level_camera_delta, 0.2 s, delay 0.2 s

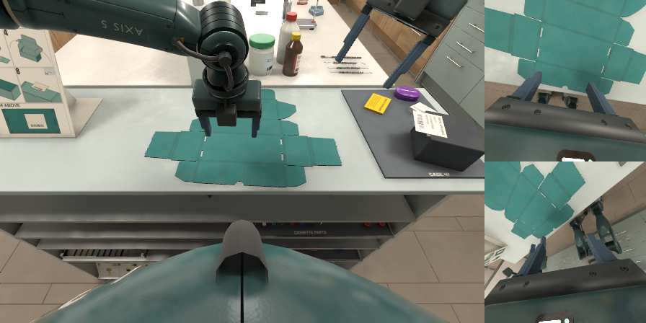R 210 190 368, -37 91 -17, 80 22 -56, 80. L -23 319 354, 1 97 25, 100 0 -4, 86. Base. Head 0 50. Camera 1347, 0 77 64, 100 0 0

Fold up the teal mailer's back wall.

R502541548485532519488 L522584502514502500494 B500500500
